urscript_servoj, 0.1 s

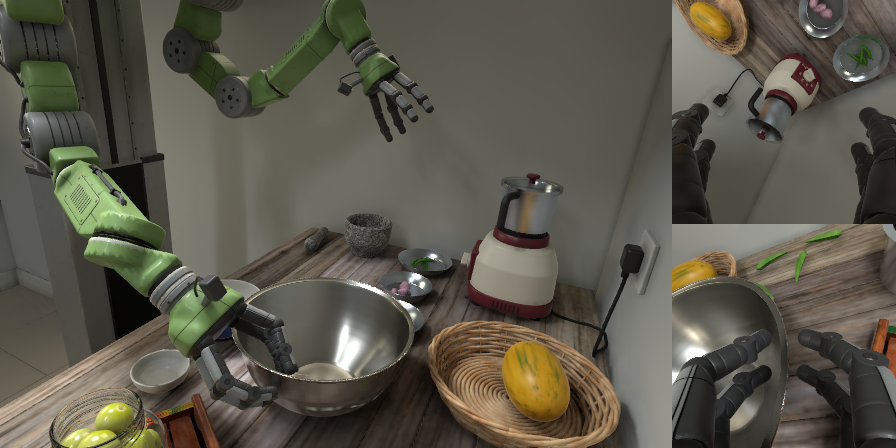R joints 20 -21 35 66 52 -41 68, 576 -280 102, 81 10 -57, -7 -96 -28, 22, tips 18 -18 146, 18 20 146, -18 20 146, -18 -20 146. L joints 4 -27 71 87 142 114 93, 554 228 371, 61 4 -79, -56 73 -39, 126, tips 18 74 147, 18 -74 147, -18 -74 147, -18 74 147. Torso joints 819. Camera 816 -614 457, -41 84 -34, 89 45 4
servoj([0.3570, -0.3660, 0.6113, 1.1545, 0.9047, -0.7215, 1.1944]) # right
rq_move(211) # right
set_thumb([0.018, -0.018, 0.146]) # right
set_index([0.018, 0.020, 0.146]) # right
set_middle([-0.018, 0.020, 0.146]) # right
set_ring([-0.018, -0.020, 0.146]) # right
servoj([0.0638, -0.4733, 1.2370, 1.5189, 2.4852, 1.9875, 1.6178]) # left
rq_move(0) # left
set_thumb([0.018, 0.074, 0.147]) # left
set_index([0.018, -0.074, 0.147]) # left
set_middle([-0.018, -0.074, 0.147]) # left
set_ring([-0.018, 0.074, 0.147]) # left
set_torso([0.819])

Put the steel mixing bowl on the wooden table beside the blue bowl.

rq_move(225) # right
set_thumb([0.018, -0.014, 0.146]) # right
set_index([0.018, 0.016, 0.146]) # right
set_middle([-0.018, 0.016, 0.146]) # right
set_ring([-0.018, -0.016, 0.146]) # right
